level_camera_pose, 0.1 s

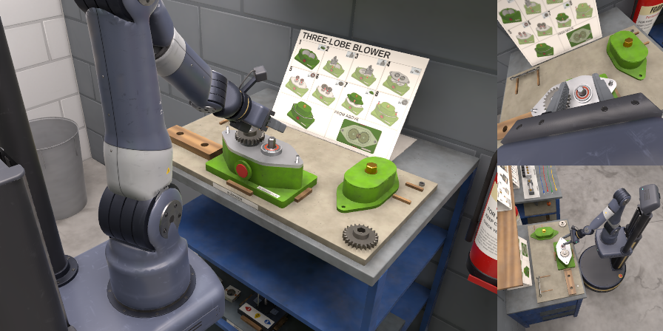R 56 494 984, 60 58 55, 68 0 -74, 48. Base. Camera 685, 0 53 85, 100 0 0
R514623496560558555568500426048 B500500500

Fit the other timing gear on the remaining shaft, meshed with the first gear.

R522629487567559545555500417048
